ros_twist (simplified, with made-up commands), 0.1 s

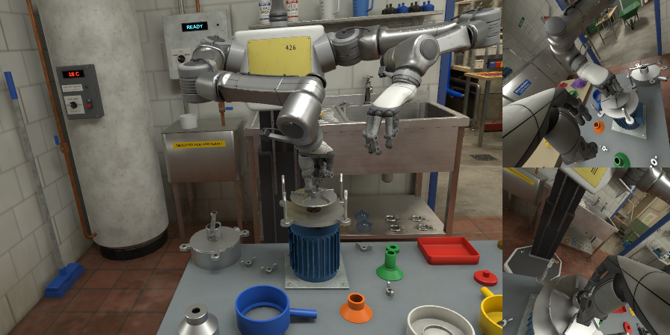R 595 89 242, 0 1 -100, -90 44 0, 4, tips 18 38 122, 18 67 124, 7 49 68, -11 47 60. L 573 251 341, 0 0 -100, -71 70 0, 40, tips 14 -23 134, 26 -78 135, 7 -79 135, -11 -43 71. Base. Camera 1456 42 602, -94 -12 -32, -10 99 -7

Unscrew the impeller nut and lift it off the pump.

right_twist: {linear: {x: 0.000, y: 0.005, z: 0.004}, angular: {x: -0.01, y: 0.02, z: 0.72}}
right_gripper: {position: 0.000}
right_thumb: {thumb_x: 0.000, thumb_y: 0.000, thumb_z: 0.000}
right_index: {index_x: 0.000, index_y: 0.000, index_z: 0.000}
right_middle: {middle_x: 0.000, middle_y: 0.000, middle_z: 0.000}
right_ring: {ring_x: 0.000, ring_y: 0.000, ring_z: 0.000}
left_twist: {linear: {x: 0.000, y: 0.000, z: 0.000}, angular: {x: 0.00, y: 0.00, z: 0.00}}
left_gripper: {position: 0.040}
left_thumb: {thumb_x: 0.000, thumb_y: 0.000, thumb_z: 0.000}
left_index: {index_x: 0.000, index_y: 0.000, index_z: 0.000}
left_middle: {middle_x: 0.000, middle_y: 0.000, middle_z: 0.000}
left_ring: {ring_x: 0.000, ring_y: 0.000, ring_z: 0.000}
cmd_vel: {linear: {x: 0.000, y: 0.000}, angular: {z: 0.00}}
